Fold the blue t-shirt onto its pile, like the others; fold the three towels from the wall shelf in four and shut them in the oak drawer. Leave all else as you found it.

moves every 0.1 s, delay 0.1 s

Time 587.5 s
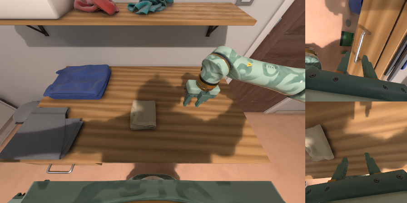C554 R543605319490599500599510501045e613551286 L381658248499570571499429570032e363554233 E500554

L500509517498500500500e500499499
L500510517498500500500e500500498
L500512515498500500500e501505500
L500514515e502509503
L500515515
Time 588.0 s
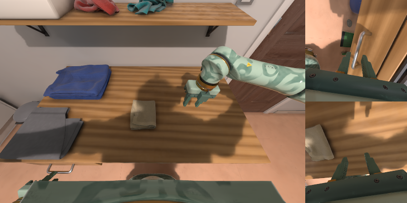C554 R543605319490599500599510501045e613551286 L381664257499573569499431573029e364555234 E500554

L499514514
L500509509
hold
hold
L500499500500500500471
hold
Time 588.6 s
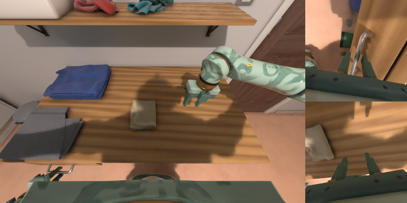C554 R543605319490599500599510501045e613551286 L381669262499573568499432573029e365560236 E500554

hold
hold
hold
hold
hold
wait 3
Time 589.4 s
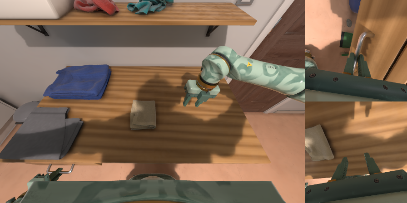C554 R543605319490599500599510501045e613551286 L381669262499573569499431573012e365560236 E500554

L500500495
L500500491
L500500486
L500500482
L500500482
L500500482
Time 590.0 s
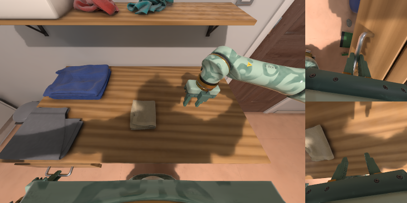C554 R543605319490599500599510501045e613551286 L381669258499572569499431572012e365560235 E500554

L500500482
L500500482
L500500482
L500500482
L501500482
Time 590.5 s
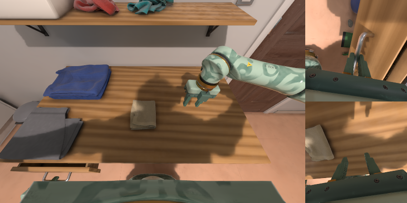C554 R543605319490599500599510501045e613551286 L381669252499572570499430572012e365562233 E500554

L501500483
L501500487
hold
hold
hold
L501500482
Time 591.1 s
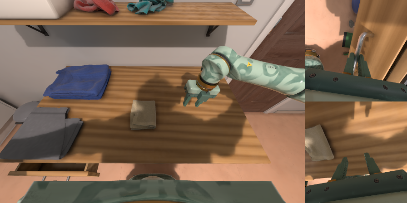C554 R543605319490599500599510501045e613551286 L381669248499572569500431572012e366563232 E500554

L501500471
L501500464
L501500465
L501500465
L501500466
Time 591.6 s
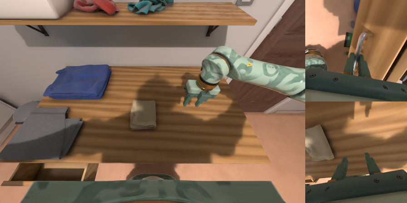C554 R543605319490599500599510501045e613551286 L381669237499572570499430572012e367566229 E500554

L501500465
L501500465e506511492
L501500465
L501499466
L501499466
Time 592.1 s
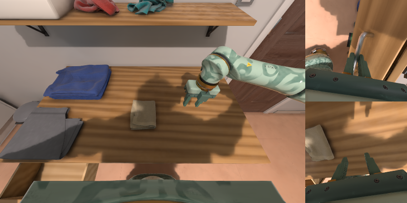C554 R543605319490599500599510501045e613551286 L381669222499572570499430572012e370572225 E500554

L502499466
L502499465
L502499467
L502499477
hold
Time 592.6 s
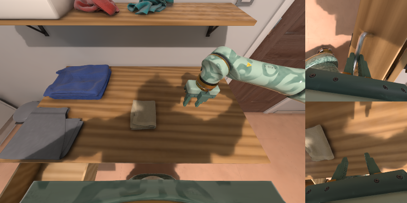C554 R543605319490599500599510501045e613552286 L381669207499572570499430572012e373576217 E500554

hold
hold
L502499490
L502499485
L502499483
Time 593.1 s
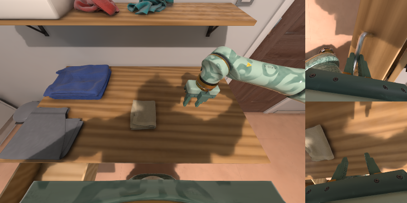C554 R543605319490599500599510501045e613551286 L381669204499572569500431572012e374577215 E500554

L502499483
L502499484
L502499483
L502499483
L502499484
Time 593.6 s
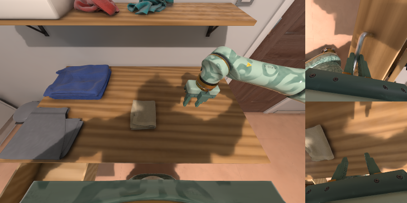C554 R543605319490599500599510501045e613552286 L381669198499572569500431572012e376578211 E500554

L502499488
hold
hold
hold
L502499489
L502499484e505505493
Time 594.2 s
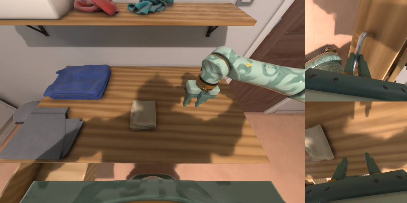C554 R543605319490599500599510501045e613552286 L381669196499572569500431572012e377579209 E500554

L502499481e507506491
L502499481
L502499481
L502499481
L502499481
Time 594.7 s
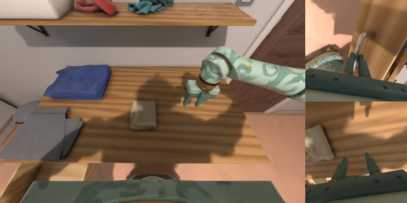C554 R543605319490599500599510501045e613551286 L381669190499572569500431572012e380581205 E500554

L502499482
L502499487
L502499492
hold
hold
L502499497
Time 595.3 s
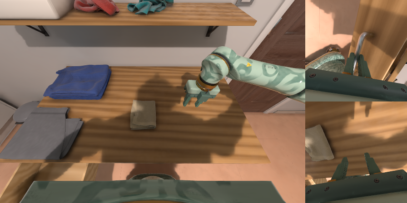C554 R543605319490599500599510501045e613551286 L381669185499572569500431572012e383582201 E500554

L502499499499499499518
hold
L501499500
hold
L500498499
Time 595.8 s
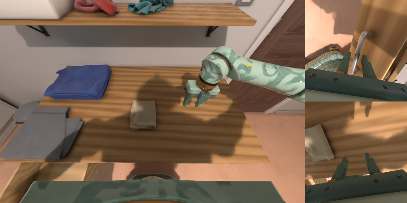C554 R543605319490599500599510501045e613552287 L381669185499573569499431573030e382582202 E500554

L500485488499500500500
L499471480497500501507
L496463489494499503500
L492460503492498505514
L489458511491498507500e471466531
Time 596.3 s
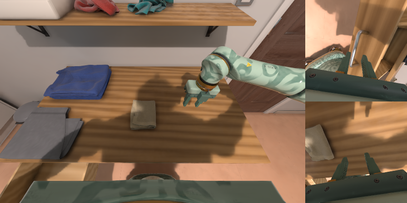C554 R543605319490599500599510501045e613552287 L380659180497576565499435576030e377575203 E500554

L489461514491498507515
L489475523491499506500
L488490534492501505500
L487497540493502504500
L487498541494502504500
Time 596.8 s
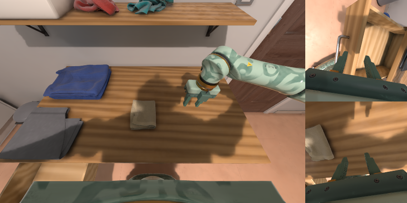C554 R543605319490599500599510501045e613551286 L374643190485585550504450586045e364555219 E500554

L487498540493502505503
L487498540493502505500
L487497540493502504500
L487497539493502504500
L487497539493502504500
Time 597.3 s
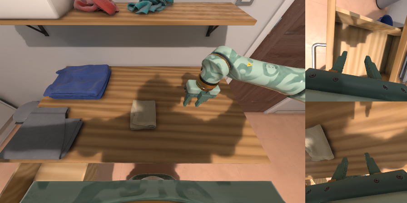C554 R543605319490599500599510501045e613551286 L367642213479590539511462592048e362533228 E500554

L487498540493502504500
L487498539492501505500
L488497536493501504500
L494498522496501502500
L498499507
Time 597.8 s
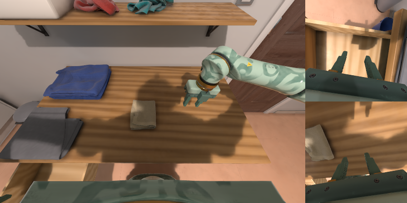C554 R543605319490599500599510501045e613551286 L360640234472592527516477596048e363520232 E500554

hold
hold
L500500500
Le500499491
Le500498484
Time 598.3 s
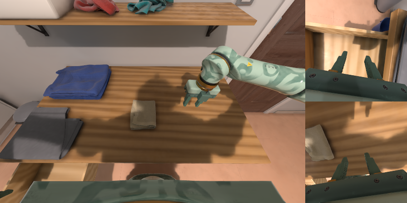C554 R543605319490599500599510501045e613551286 L360640236472592526517478596048e364519233 E500554

Le501499481
Le501498483
Le502499482
Le502499481
L501500500e502499482
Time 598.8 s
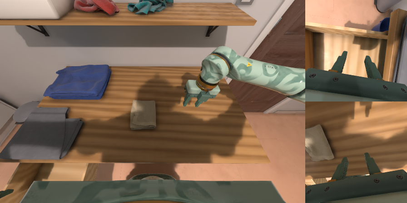C554 R543605319489599500599511501045e613551286 L359640236471592526517478596048e364518223 E500554

Le503500481
Le504501479
Le504501479
L500499500e505502479
L500499500500501500500e505501480
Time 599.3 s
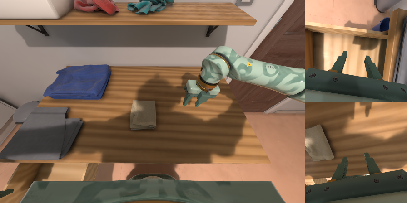C554 R543605319489599500599511501045e613551286 L360640236471592526517478596048e366519213 E500554

Le506503479
L500500500e506504479
Le507505479
Le507505480
L499495509499501501500
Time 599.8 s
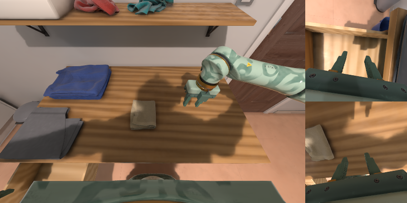C554 R543605319490599500599510501045e613551286 L360640236471592526517478596048e369521201 E500554

L498489523498504501500e496493515
L498486532496506502500e493490525
L498485534496506502500
L498485534497506502500
L498486533497506502500
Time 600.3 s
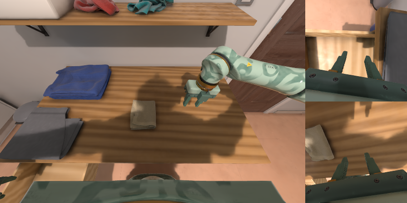C554 R543605319490599500599510501045e613551286 L359635248471593524525484595048e367517208 E500554

L501488537496506502500
L505492542496506502500
L508496545496506501500
L508497545497506501500e493517517
L509496545497506501500
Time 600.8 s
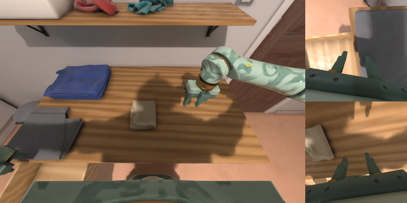C554 R543605319490599500599510501045e613551286 L360630269471593520536492593048e365517222 E500554

L509495545497506501500
L518497539496507501500
L531498530497509501500
L540498524497510500500
L542498523497510500500
